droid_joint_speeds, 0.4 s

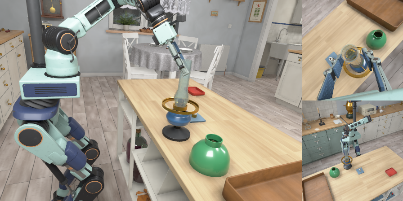R joints -39 58 -103 121 88 65 117, 493 -261 298, 51 -29 -81, -50 -87 -1, 58. Torso joints 313. Base. Camera 116 -972 475, 31 87 -38, 95 -30 9

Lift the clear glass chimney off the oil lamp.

[0.00, 0.00, 0.01, 0.00, 0.00, 0.00, 0.00, 0.78, 0.000, 0.000, 0.000, 0.000]
